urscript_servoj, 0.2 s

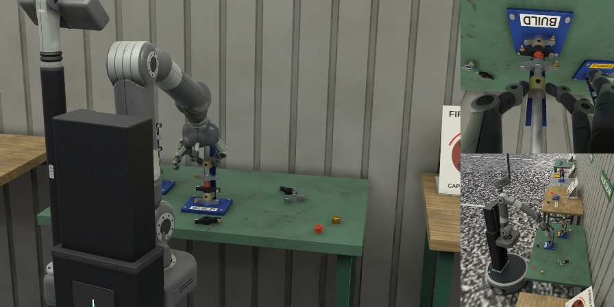R joints 8 -8 15 125 1 33 -110, 564 86 161, 55 12 -82, -21 98 1, 25, tips 0 -25 176, 30 95 176, 0 23 178, -30 94 176. Torso joints 540. Base. Camera -1255 -839 757, 87 41 -27, 42 -91 1
servoj([0.1344, -0.1364, 0.2607, 2.1821, 0.0248, 0.5742, -1.9151])
rq_move(213)
set_thumb([0.000, -0.025, 0.176])
set_index([0.030, 0.095, 0.176])
set_middle([0.000, 0.023, 0.178])
set_ring([-0.030, 0.094, 0.176])
set_torso([0.540])
set_base([0.000, 0.000, 0.0000])

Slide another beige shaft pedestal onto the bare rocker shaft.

servoj([0.1270, -0.1191, 0.2578, 2.2227, 0.0527, 0.4987, -1.9084])
rq_move(237)
set_thumb([0.000, -0.015, 0.173])
set_middle([0.000, 0.008, 0.173])
set_ring([-0.030, 0.095, 0.176])
set_base([0.000, 0.000, 0.0006])
